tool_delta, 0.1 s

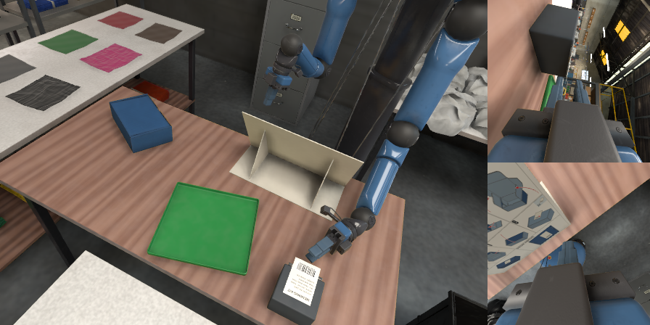R 175 647 989, -21 97 -15, -61 0 80, 0. L 301 781 430, -82 6 -57, -5 -100 -4, 24. Base. Camera 863, 9 70 70, 99 -12 0

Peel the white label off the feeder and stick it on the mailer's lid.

R500500500 L512494522500500500489 B500500500
